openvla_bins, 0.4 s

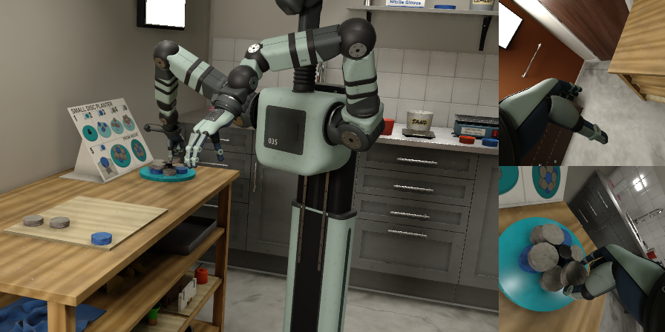R -293 -33 2102, -4 97 22, 20 -21 96, 31, tips 12 9 105, 12 67 105, 6 38 53, -9 36 46. L -100 -14 1218, -6 97 23, 68 -13 72, 81, tips 13 10 103, 18 -89 104, 3 -89 105, -11 -90 102. Base. Camera 549, 6 -97 -23

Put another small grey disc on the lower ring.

129 127 130 128 128 128 50 128 128 128 128 128 128 128 128 128 128 128 128 128 128 128 128 128 128 255 128 128 128 128 128 128 128 128 128 128 128 128 128 128 128
